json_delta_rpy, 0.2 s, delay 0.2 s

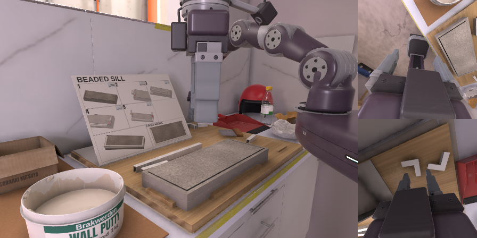R 363 -694 82, 14 -19 -97, -81 -59 0, 44. L 406 82 257, 0 0 -100, 0 -100 0, 94. Base. Camera 440 421 312, 0 -98 -22, -100 0 1

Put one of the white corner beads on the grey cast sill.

{}
